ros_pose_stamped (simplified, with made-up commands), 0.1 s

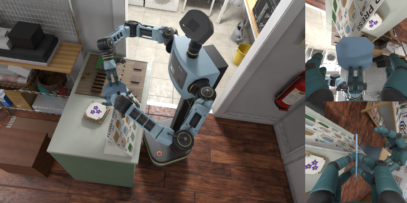R 478 -61 1220, -1 71 -71, 1 71 71, 0, tips 19 -5 131, 19 8 131, -19 7 131, -19 -6 130. L 481 35 1218, 0 -71 -71, 100 0 0, 112, tips 19 79 123, 19 -80 122, -19 -79 123, -19 79 123. Base. Camera 586 676 2142, -25 -50 -83, -94 32 9
right_pose: {position: {x: 0.4781, y: -0.0610, z: 1.2203}, orientation: {x: -0.005, y: -0.924, z: -0.381, w: 0.006}}
right_gripper: {position: 0.0000}
right_thumb: {thumb_x: 0.0185, thumb_y: -0.0055, thumb_z: 0.1309}
right_index: {index_x: 0.0186, index_y: 0.0078, index_z: 0.1307}
right_middle: {middle_x: -0.0186, middle_y: 0.0071, middle_z: 0.1306}
right_ring: {ring_x: -0.0186, ring_y: -0.0064, ring_z: 0.1303}
left_pose: {position: {x: 0.4811, y: 0.0354, z: 1.2178}, orientation: {x: 0.655, y: 0.652, z: -0.270, w: 0.270}}
left_gripper: {position: 0.1117}
left_thumb: {thumb_x: 0.0186, thumb_y: 0.0794, thumb_z: 0.1229}
left_index: {index_x: 0.0186, index_y: -0.0799, index_z: 0.1224}
left_middle: {middle_x: -0.0186, middle_y: -0.0794, middle_z: 0.1227}
left_ring: {ring_x: -0.0186, ring_y: 0.0791, ring_z: 0.1226}
base: {forward: 0.0000, left: 0.0000, turn_left: 0.000}

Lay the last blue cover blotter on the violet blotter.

right_pose: {position: {x: 0.4794, y: -0.0402, z: 1.2208}, orientation: {x: 0.001, y: -0.924, z: -0.383, w: 0.001}}
right_thumb: {thumb_x: 0.0185, thumb_y: 0.0084, thumb_z: 0.1238}
right_index: {index_x: 0.0186, index_y: -0.0121, index_z: 0.1198}
right_middle: {middle_x: -0.0186, middle_y: -0.0127, middle_z: 0.1195}
right_ring: {ring_x: -0.0186, ring_y: 0.0112, ring_z: 0.1206}
left_pose: {position: {x: 0.4809, y: 0.0352, z: 1.2179}, orientation: {x: 0.655, y: 0.652, z: -0.270, w: 0.270}}
left_thumb: {thumb_x: 0.0186, thumb_y: 0.0789, thumb_z: 0.1229}
left_middle: {middle_x: -0.0186, middle_y: -0.0797, middle_z: 0.1228}
